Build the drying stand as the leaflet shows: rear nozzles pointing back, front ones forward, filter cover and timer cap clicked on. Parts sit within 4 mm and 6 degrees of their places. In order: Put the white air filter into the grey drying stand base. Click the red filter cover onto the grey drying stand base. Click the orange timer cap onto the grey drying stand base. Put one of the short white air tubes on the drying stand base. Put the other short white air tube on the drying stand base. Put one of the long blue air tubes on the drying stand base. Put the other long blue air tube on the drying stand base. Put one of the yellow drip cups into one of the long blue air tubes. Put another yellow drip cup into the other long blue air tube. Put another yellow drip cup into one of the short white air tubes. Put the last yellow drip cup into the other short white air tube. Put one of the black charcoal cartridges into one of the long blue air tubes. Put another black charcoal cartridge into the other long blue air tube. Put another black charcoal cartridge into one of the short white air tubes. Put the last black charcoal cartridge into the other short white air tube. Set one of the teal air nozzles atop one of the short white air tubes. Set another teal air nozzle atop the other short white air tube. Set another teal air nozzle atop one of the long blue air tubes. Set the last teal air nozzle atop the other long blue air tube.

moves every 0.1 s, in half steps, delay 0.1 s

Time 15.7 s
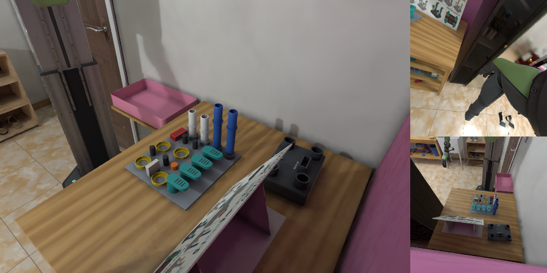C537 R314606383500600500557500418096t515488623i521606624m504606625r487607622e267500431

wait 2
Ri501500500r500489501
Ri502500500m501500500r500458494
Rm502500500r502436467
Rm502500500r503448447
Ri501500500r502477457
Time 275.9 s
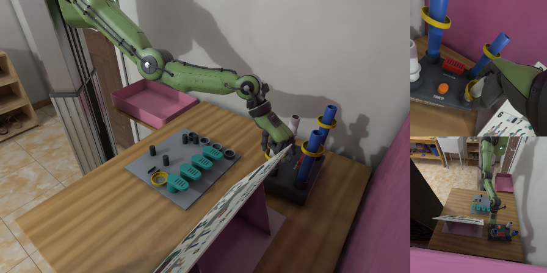C537 R556628398505600499572496431054t515509624i524578625m507578625r490543556e466574437

Rt500497500i500504500m500504500
Rt500493500i500509500m500509500r500499502
Ri500510500m500510500r500499505
Rt500496500r500499505
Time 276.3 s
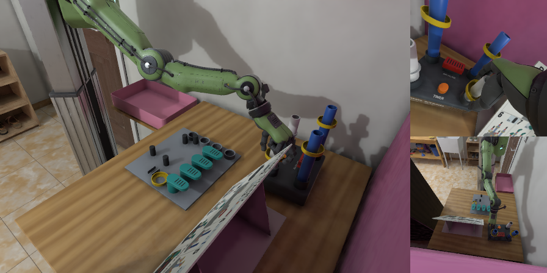C537 R556628398505600499572496431066t515504624i524585626m507585625r490542557e465574437

Rr500499506
Rr500499505
R500494500r500499504
R500482500t500501500
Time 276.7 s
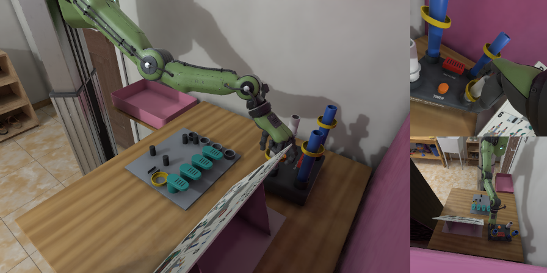C537 R556628398505600499572496431074t515502624i524590625m507590625r490541564e465574437

R500466500500502500500r500500501
R500450500500504500500r500500501
R500436500500506500500
R500426500500506500500
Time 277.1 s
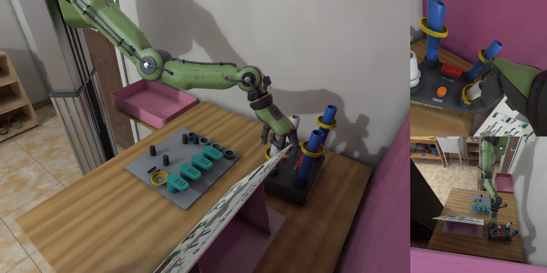C537 R556620398505600499570496429073t515503624i524590625m507591625r490540566e465574436

R492418499500508500500
R478414501500510502500
R456434498499514504500t500503500i500499500m500498500
R433470488497518508500t501508500i499496500m500496500r500500498
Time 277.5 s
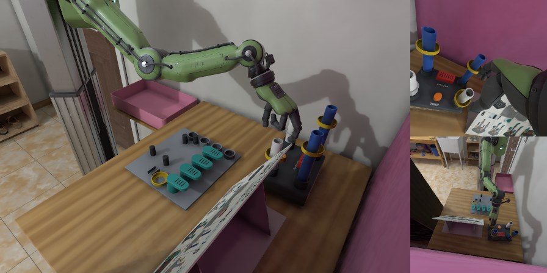C537 R554603398504600498566496425073t515503624i524590625m507591625r490540566e465572433

R414506479497522510500t500501500i500499500m500499500r500499500
R403528474496526514500r500500501
R399540471496526516500i500502500m500502500r500500501
R399542469494526515500t500498500
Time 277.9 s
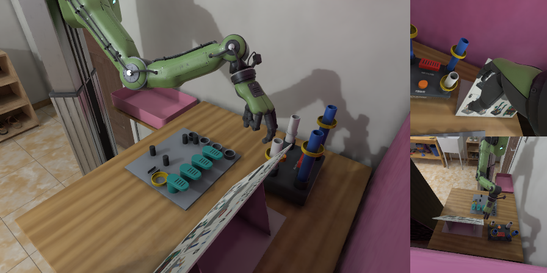C537 R535605394497600496553498415069t515505624i524589625m507589625r490540566e455578427

R400540467492526515500
R398538467490526515500
R397538469490526513500
R397536471488526512500
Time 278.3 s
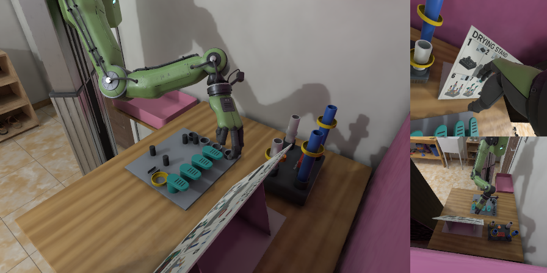C537 R517612388487599492539497408071t515504624i524590625m507590625r490540566e441582420

R395534472488526512500
R395534474486526510500
R396538481485526508500
R395540487485524504500
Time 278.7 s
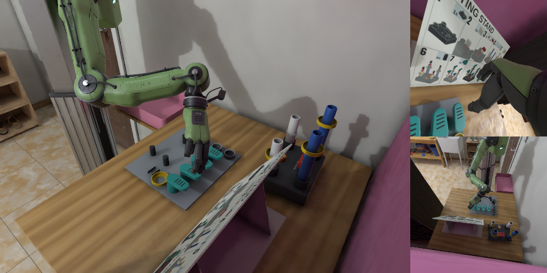C537 R493620381477596485519490402071t515504624i524590625m507590625r490540566e426583413

R399548499486520498500
R409560517491516491500
R424568533498512486500
R442572548505508481500
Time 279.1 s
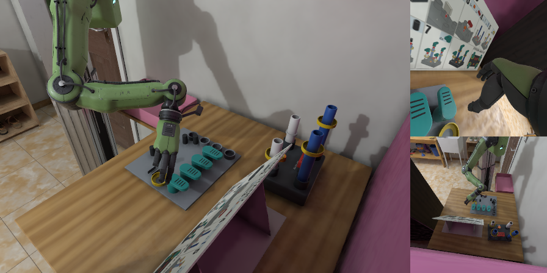C537 R473631382478596480506481402071t515504624i524590625m507590625r490540566e410582409

R461568557511506477500
R475562563516506476500
R485552558515506478500
R493540547514506484500
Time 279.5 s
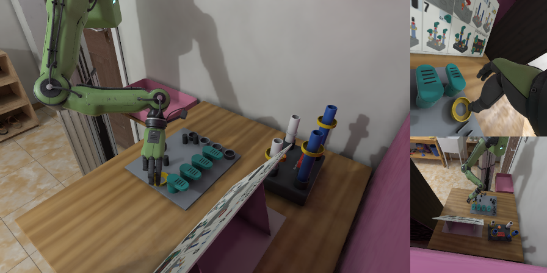C537 R465645393493599489499489401071t515504624i524590625m507590625r490540566e398585413

R499526532510506489500
R501514518505504493500
R503506510503504496500
R501502504
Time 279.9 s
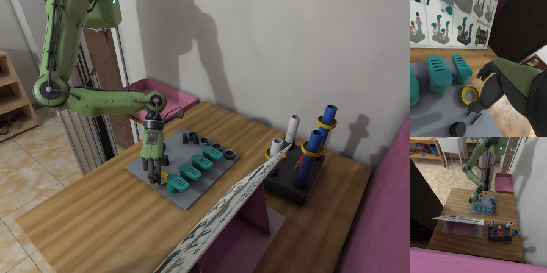C537 R465649399500600495494495400071t515504624i524590625m507590625r490540566e394588416

hold
R500500500
hold
R500502500500504500500
R500504500500510502500
R500508500500520502500
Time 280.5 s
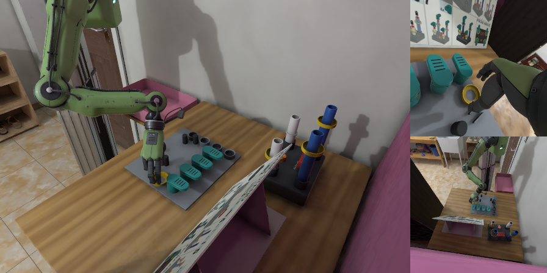C537 R465650400500600495492495400071t515504624i524590625m507590625r490540566e394589417

R498512500500528500500
R498516502500534500500
R498520502500538500500
R500522500500536500500
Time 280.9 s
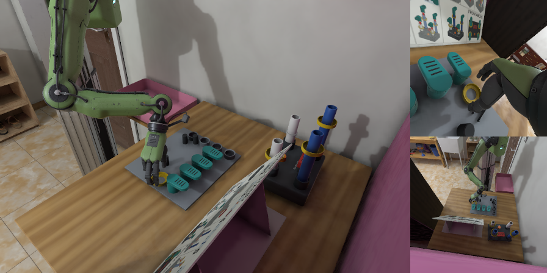C537 R465652400499600496478495403071t515504624i524590625m507590625r490540566e399592421

R500520500500530500500
R500518500500522500500
R500514500500516500500
R500510500
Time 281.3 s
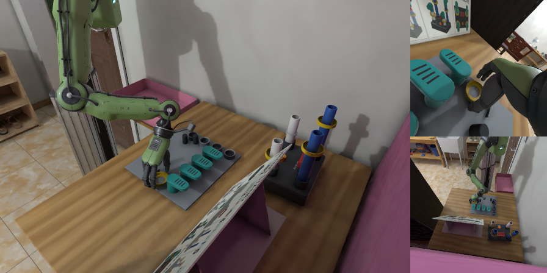C537 R465656400498600496454496411071t515504624i524590625m507590625r490540566e404596425

R500504500500504500500
hold
hold
Rt501505500i500495500m500495500
